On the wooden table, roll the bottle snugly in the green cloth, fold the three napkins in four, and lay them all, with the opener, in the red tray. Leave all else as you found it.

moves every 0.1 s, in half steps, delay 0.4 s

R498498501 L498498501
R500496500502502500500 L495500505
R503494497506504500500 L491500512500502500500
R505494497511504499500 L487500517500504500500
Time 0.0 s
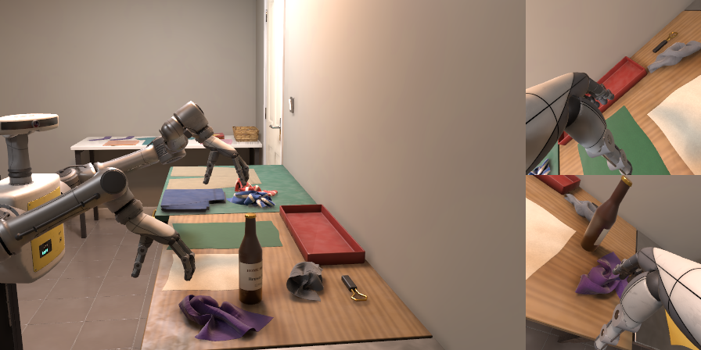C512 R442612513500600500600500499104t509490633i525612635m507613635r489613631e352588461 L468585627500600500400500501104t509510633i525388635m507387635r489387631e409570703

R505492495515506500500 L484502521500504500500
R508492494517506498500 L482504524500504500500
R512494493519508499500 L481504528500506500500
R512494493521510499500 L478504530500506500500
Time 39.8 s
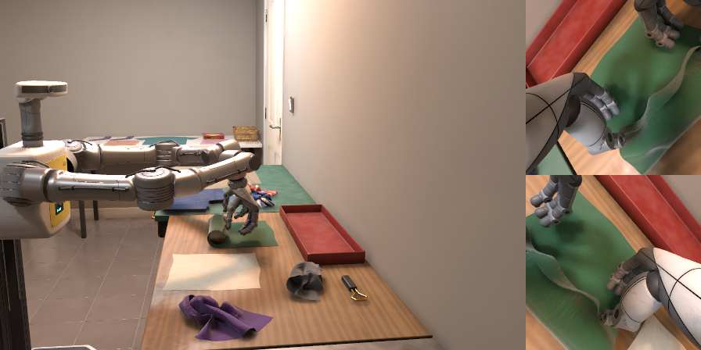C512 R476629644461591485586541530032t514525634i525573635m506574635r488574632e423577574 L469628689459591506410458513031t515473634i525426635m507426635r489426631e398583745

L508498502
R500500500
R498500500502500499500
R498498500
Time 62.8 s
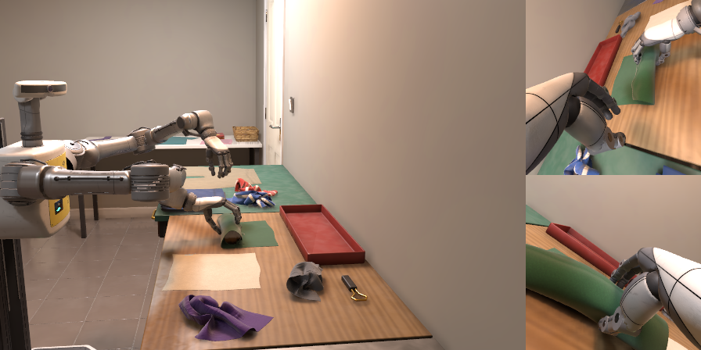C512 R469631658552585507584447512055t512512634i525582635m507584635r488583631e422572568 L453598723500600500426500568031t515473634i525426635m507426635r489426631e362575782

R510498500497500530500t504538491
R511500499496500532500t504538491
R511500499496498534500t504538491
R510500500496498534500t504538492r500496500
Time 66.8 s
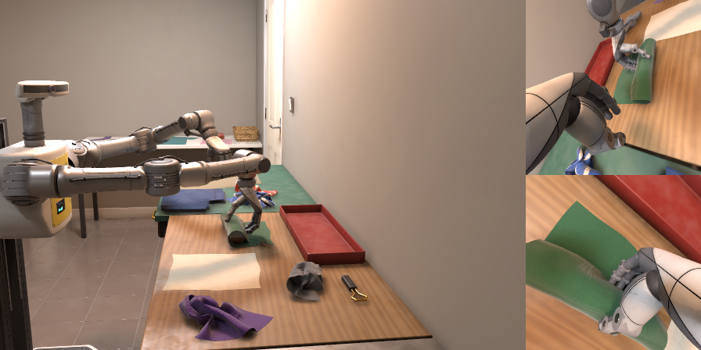C512 R477631659443582492581557512054t512512634i525581635m507583635r488583631e424575597 L454598723500600500426500568031t515473634i525426635m507426635r489426631e364575782

R467504494t504539491 B515500500
R465502493t504539491 B515500500
R465502493t504540491 B516500500
R465502493t504539491 B516500500
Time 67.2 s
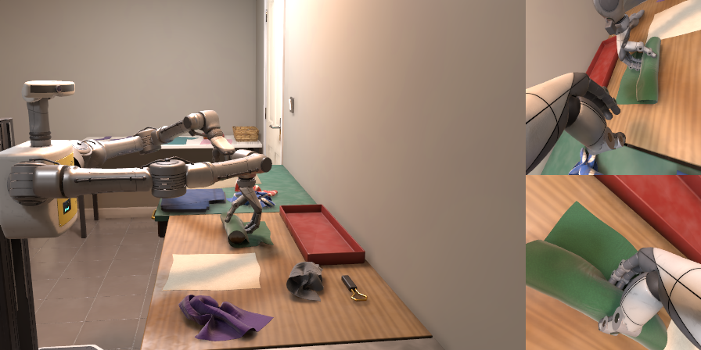C512 R477631659444582492581557512054t512512634i525581635m507583635r488583631e429575592 L460598724500600500426500568031t515473634i525426635m507426635r489426631e369575782

R467502494t504539491 B515500500
R467502492t504540491 B514500500
R468502494t504540491 B514500500
R470502495t504539491 B513500500
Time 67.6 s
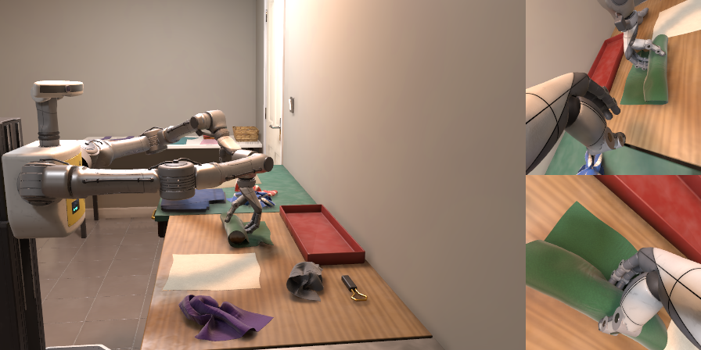C512 R477631659444582492581557512054t512511634i525581635m507583635r488583631e436574586 L466598725500600500426500568031t515473634i525426635m507426635r489426631e375575783

R475502494t504540491 B511500500
R479502495t504540491 B509500500
R481502495t504540491 B508500500
R484502496t504540491 B506500500
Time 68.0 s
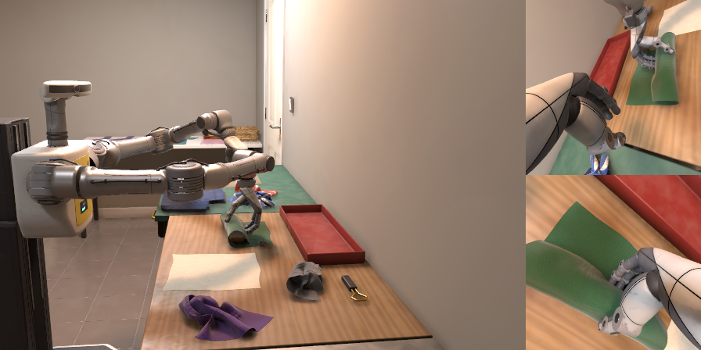C512 R477631659444582492581557512054t512511634i525581635m507583635r488583631e443574583 L473598725500600500426500568031t515473634i525426635m507426635r489426631e382575784

R491502496t504539491 B504500500
R493502496t504540491
Rt504540491
Rt504540491
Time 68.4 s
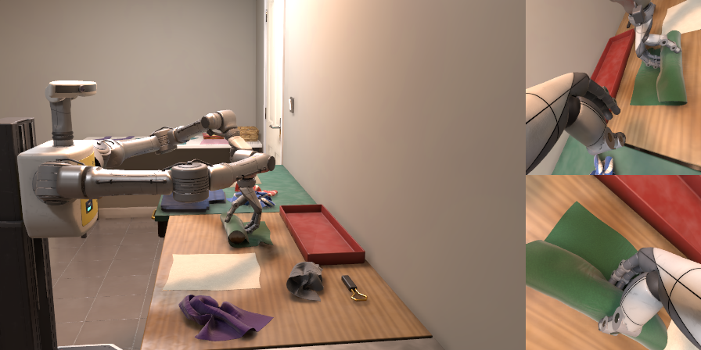C512 R477631659443582492581557512054t512511634i525581635m507583635r488583631e447574580 L477598726500600500426500568031t515473634i525426635m507426635r489426631e386575785

Rt504539491
Rt504539491
Rt504539491
Rt504540491
Rt504540491
